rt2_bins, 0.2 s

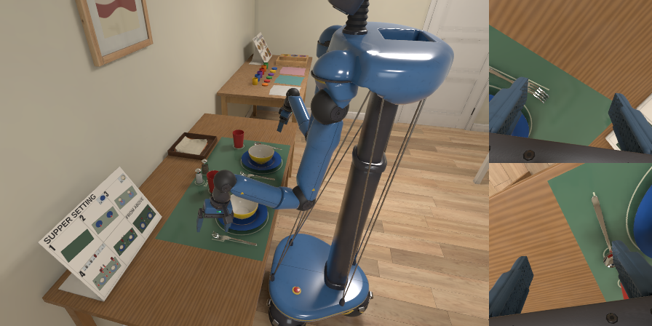R 302 -531 901, 22 -11 -97, 22 97 -6, 92. L 431 389 920, 24 6 -97, 86 45 24, 94. Base. Camera 126 1085 1719, 21 -80 -56, -97 -25 -1

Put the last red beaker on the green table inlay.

0 128 128 128 128 128 128 5 114 151 126 127 129 137 0 128 128 128
